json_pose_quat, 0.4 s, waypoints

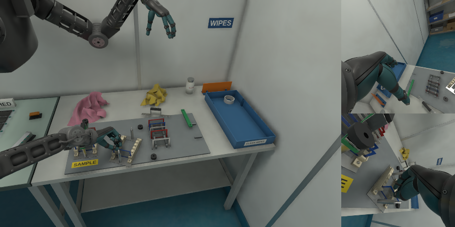R 338 -179 880, 58 -17 -80, 36 93 7, 5, tips 15 37 125, 24 57 125, 6 56 125, -10 41 63. L 566 96 1271, 1 -15 -99, -74 66 -10, 96, tips 15 12 123, 21 -106 124, 4 -106 125, -13 -107 122. Base. Camera 406 -808 1568, 20 75 -63, 98 -21 5
{"right": {"position": [0.338, -0.179, 0.880], "rotation": [0.319, 0.184, 0.929, -0.027], "gripper": 0.005, "thumb": [0.015, 0.037, 0.125], "index": [0.024, 0.057, 0.125], "middle": [0.006, 0.056, 0.125], "ring": [-0.010, 0.041, 0.063]}, "left": {"position": [0.566, 0.096, 1.271], "rotation": [0.027, 0.405, -0.911, 0.069], "gripper": 0.096, "thumb": [0.015, 0.012, 0.123], "index": [0.021, -0.106, 0.124], "middle": [0.004, -0.106, 0.125], "ring": [-0.013, -0.107, 0.122]}, "base": [0.000, 0.000, 0.000]}

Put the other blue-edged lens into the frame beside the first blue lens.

{"right": {"position": [0.449, -0.085, 0.905], "rotation": [0.255, 0.067, 0.964, 0.016], "gripper": 0.004, "middle": [0.006, 0.057, 0.125], "ring": [-0.010, 0.040, 0.066]}, "left": {"position": [0.567, 0.096, 1.271]}}
